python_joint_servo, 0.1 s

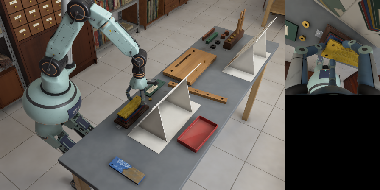R joints -9 17 111 -8 43 122, 414 54 67, -2 -7 -100, -28 -96 8, 53, tips 0 -29 145, 33 18 146, -32 18 146. Torso joints 195. Base. Camera 812 -952 1004, -27 72 -64, 94 34 -1
arm.servo_j([-0.164, 0.301, 1.945, -0.145, 0.750, 2.121])
arm.gripper.move(0.053)
arm.move_thumb(0.000, -0.029, 0.145)
arm.move_index(0.033, 0.018, 0.146)
arm.move_middle(-0.032, 0.018, 0.146)
torso.move(0.195)
base.move(0.000, 0.000, 0.000)

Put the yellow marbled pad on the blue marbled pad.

arm.servo_j([-0.165, 0.300, 1.951, -0.147, 0.746, 2.123])
arm.gripper.move(0.038)
arm.move_thumb(0.000, -0.024, 0.143)
arm.move_index(0.012, 0.013, 0.140)
arm.move_middle(-0.012, 0.013, 0.140)
